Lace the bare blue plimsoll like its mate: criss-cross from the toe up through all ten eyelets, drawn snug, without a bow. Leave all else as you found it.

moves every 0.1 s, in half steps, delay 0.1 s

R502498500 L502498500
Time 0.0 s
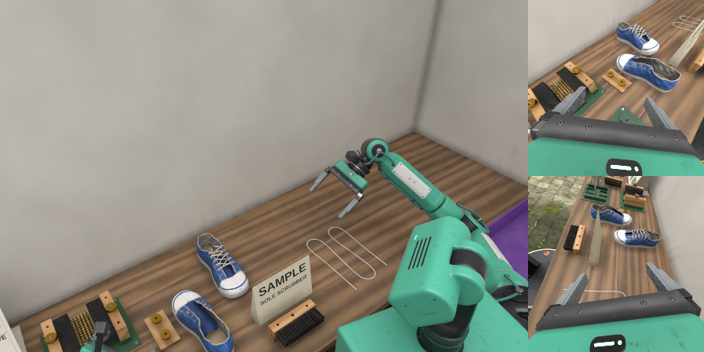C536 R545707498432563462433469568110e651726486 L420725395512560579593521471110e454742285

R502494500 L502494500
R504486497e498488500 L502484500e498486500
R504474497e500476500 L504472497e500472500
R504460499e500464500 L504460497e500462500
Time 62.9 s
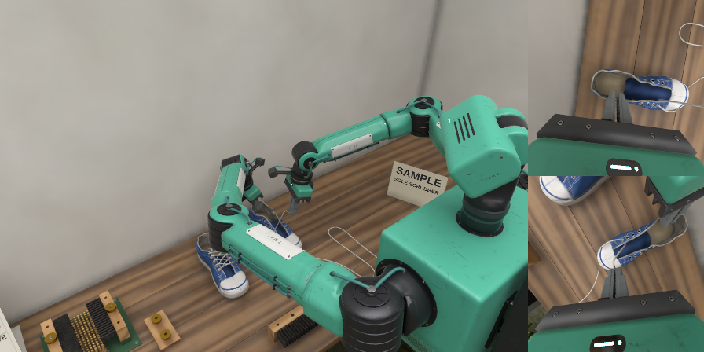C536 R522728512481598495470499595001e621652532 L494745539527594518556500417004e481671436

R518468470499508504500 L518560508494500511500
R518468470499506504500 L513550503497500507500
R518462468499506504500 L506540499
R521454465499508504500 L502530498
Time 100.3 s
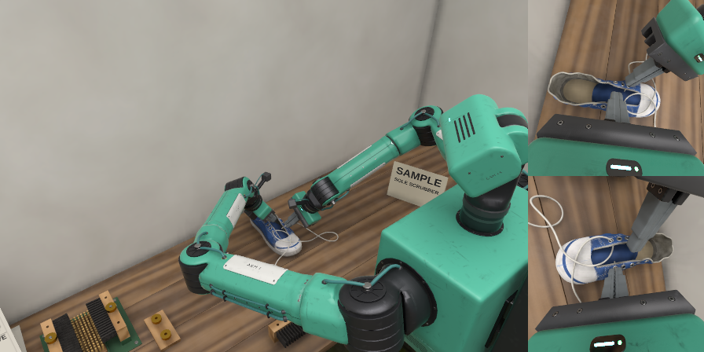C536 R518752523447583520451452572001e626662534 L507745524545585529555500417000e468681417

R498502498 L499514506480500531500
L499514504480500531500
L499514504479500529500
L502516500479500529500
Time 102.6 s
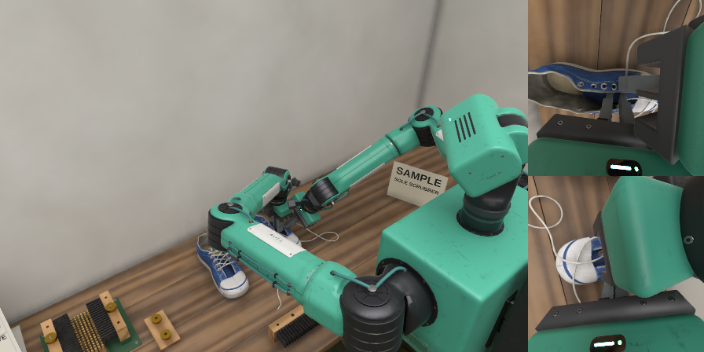C536 R518752523447583519451452572001e626662534 L511754521501600501555500416012e481670435

hold
L500502498
L500502498
L502502498
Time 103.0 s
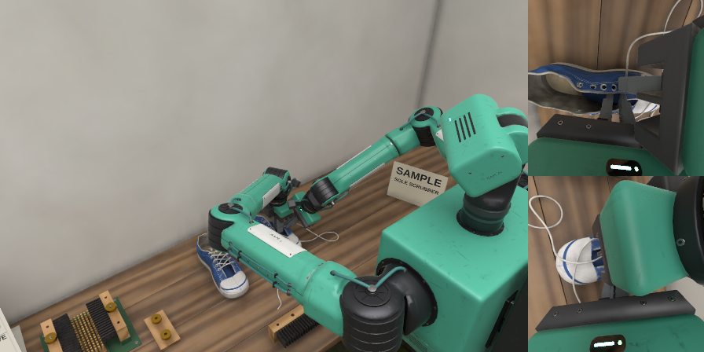C536 R518752523447583519451452572001e626662534 L511755521501600501555500416012e481670435

R500498498 L500498498
hold
hold
L502498498
hold
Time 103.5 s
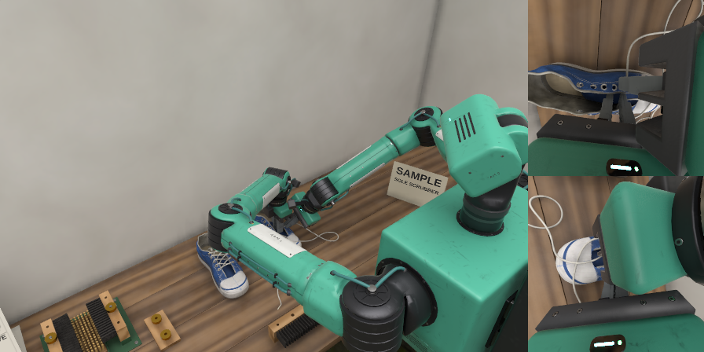C536 R518752523447583519451452572001e626662534 L511755521501600501555500416012e481671435

hold
L507500503
L513502505500502498500
hold
L508504498
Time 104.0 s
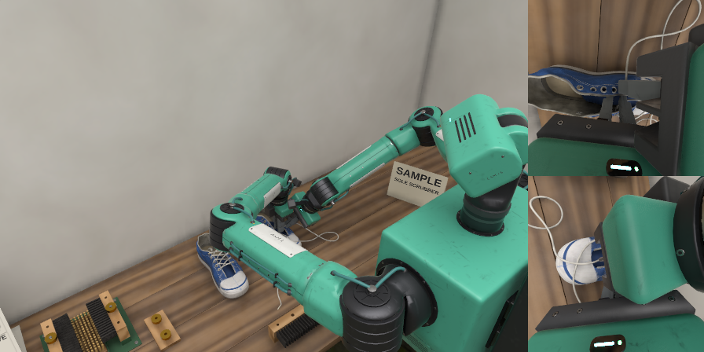C536 R518752522447583520451452572001e626662534 L512755521502600501554500416012e482671436

L505502497500500500488
hold
hold
hold
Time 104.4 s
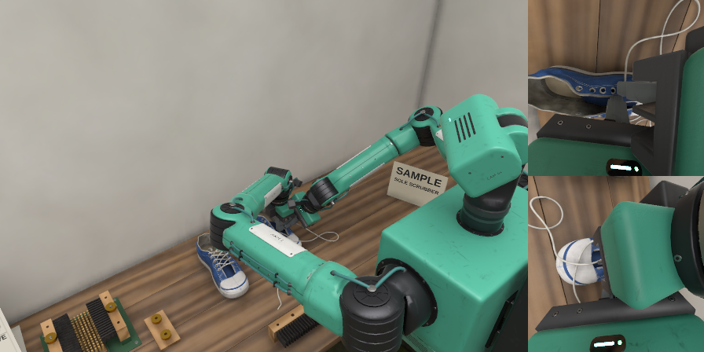C536 R518752522447583519451452572001e626662534 L512755521501600501555500416000e482671436

hold
hold
hold
L492492500505500493500
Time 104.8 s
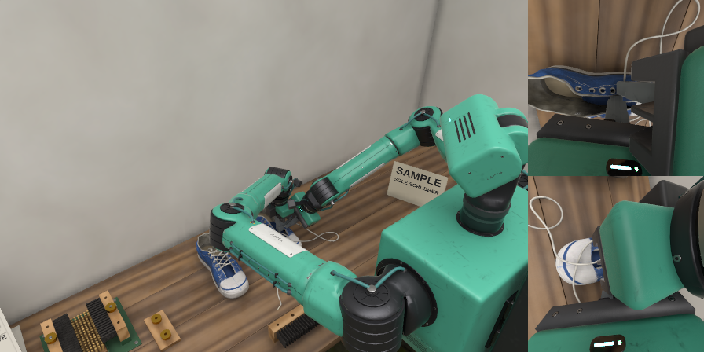C536 R518752522447583519451452572001e626662534 L512755521501600501554500416000e482671436

L482482502511500485500
L478468504514500481500
L485462507514500477500
L491472506517500474500
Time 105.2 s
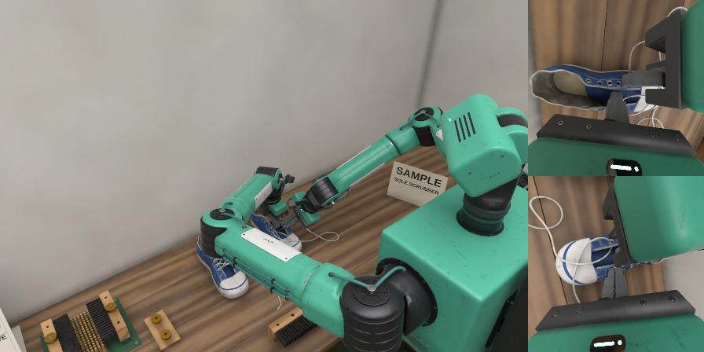C536 R518752522447583519451452573001e626662534 L509750522513599508554500416000e477671431

L495484503521500471500
L496488501522500469500
L496488501520500469500
L496488501519500472500
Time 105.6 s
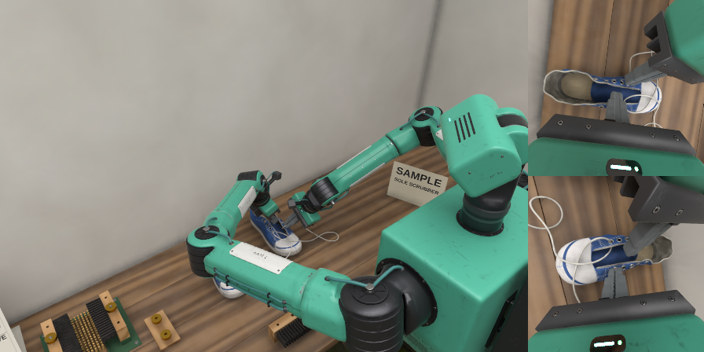C536 R518752522447583519451452573001e626662534 L508747523534591522554500416000e470676422

L498490500517500476500
L500494500511500485500
hold
hold
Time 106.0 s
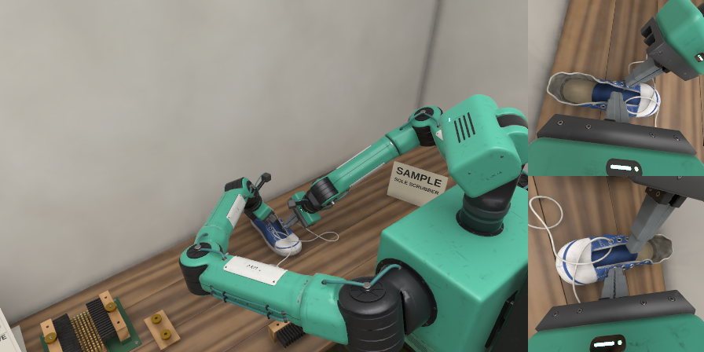C536 R518752522447583520451452572001e626662534 L507745524547583531554500416000e467683415

hold
hold
R508494500
R517490503
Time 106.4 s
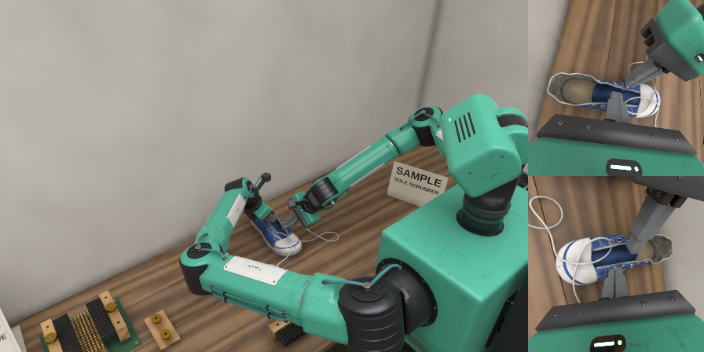C536 R518752522447583519451452572001e626662534 L507745524547583531554500416000e467683415

R521486504
R521484504
R519484504
R518486500
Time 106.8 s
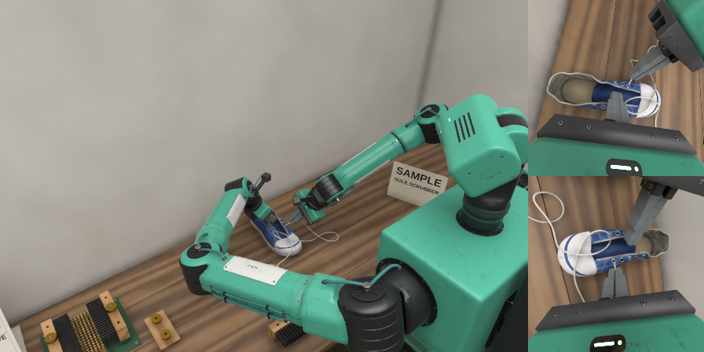C536 R522749524447583520451451572001e630660535 L507745524547583531554500416000e467683415

L500498498
R504496499
hold
hold
